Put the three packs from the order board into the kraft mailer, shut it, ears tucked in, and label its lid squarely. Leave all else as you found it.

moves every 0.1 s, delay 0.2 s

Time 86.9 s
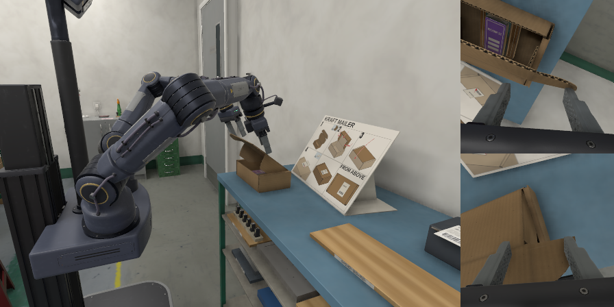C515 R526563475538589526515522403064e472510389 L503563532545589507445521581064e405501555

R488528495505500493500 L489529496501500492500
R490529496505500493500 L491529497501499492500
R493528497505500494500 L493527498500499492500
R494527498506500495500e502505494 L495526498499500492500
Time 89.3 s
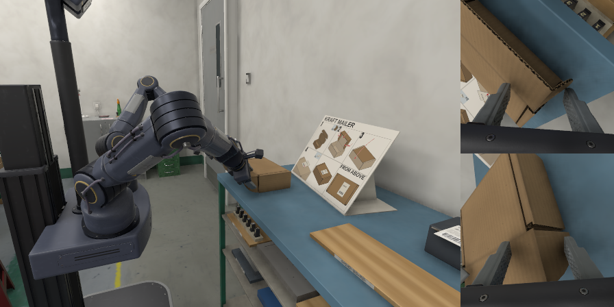C515 R516589478543566561511564423064e471518374 L499589523573566485456563564064e399506564

R497500501498500499500 L499499497502500501500
R498500501498500498500 L499501498502500500500
R499502500500500496500 L499502499503500497500
R500503500502500494497 L499503500503500494500e502513512
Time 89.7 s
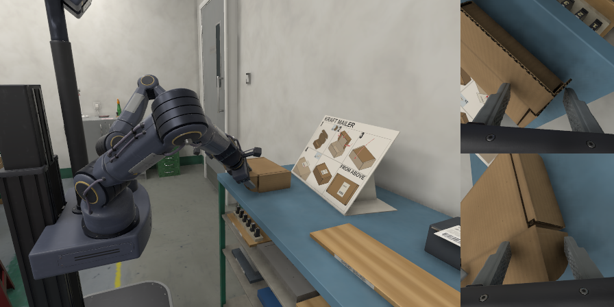C515 R516589479545568559512560421064e471517375 L499589522572568487455560566064e400506563

R500504500502500493500 L500504500503500493500
R501504500502500493500 L501503500503500493500
R501505500502500494500 L501504500503500494500
R501504500502500494500 L502504500503500494500
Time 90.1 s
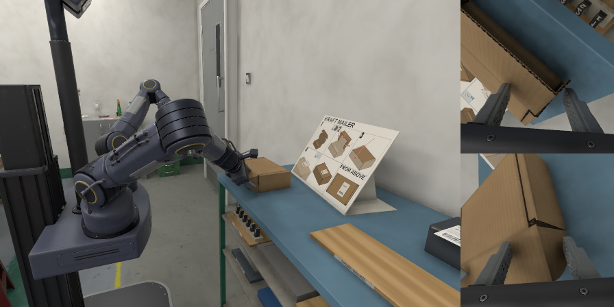C515 R516590479551560561519561423062e474524372 L499590522579561490461561569064e401513569

Re505512498
R501504500 L501503500
R501504500499500500500
hold
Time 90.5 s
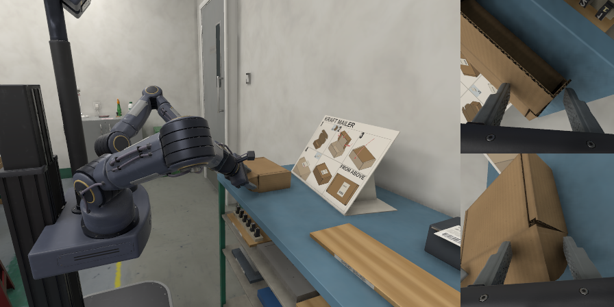C515 R516590479555556563522562425062e476529370 L500590522582556492465562570065e401518573

L501503500500500501497
R500504500499500501500 L501504500500500500496
R500505500501500502500 L501505499498501499508
R500506501504500503500 L501505499495501499500e498519512
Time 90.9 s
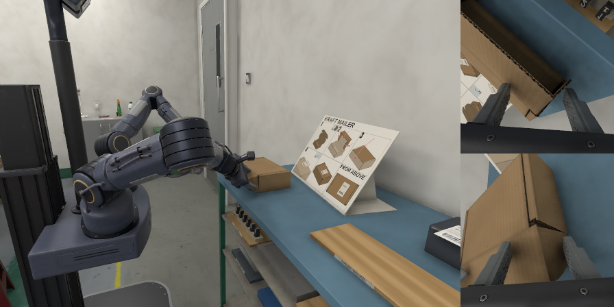C515 R516590479555555563522563425062e476530370 L500590522583555491466562570065e401519573

R501506501505499503500 L501506499493501499500e496524515
R501506501505499503500 L501507500494501499500e496525514
R500506501505499503500 L501506499494501499500e497525513
R500506501505500503500 L501506498494501499500e497524512
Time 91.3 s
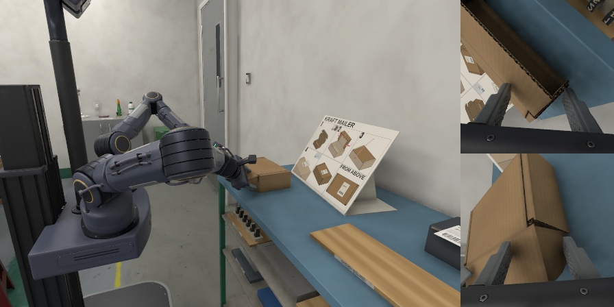C515 R516590480552552568521569431062e476535366 L500591522584551485469570565063e399528579

R500506502505500503500 L502506498493501499500e497526511
R500506502505499503500 L502506497494501499500
L502505497496500499500
R500505503
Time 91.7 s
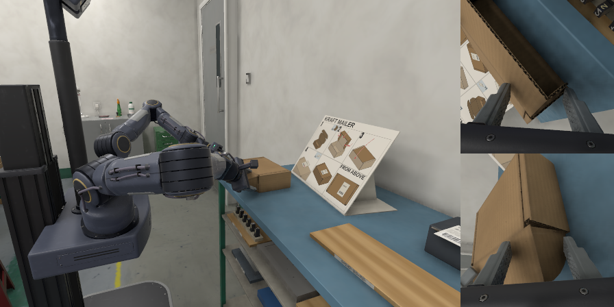C515 R516591479550547572520575437063e476541363 L500591522586548480472575560064e396536584

hold
hold
R499503503495501500505 L502503496503500503504
R499502503490502498500 L501501496509499505500
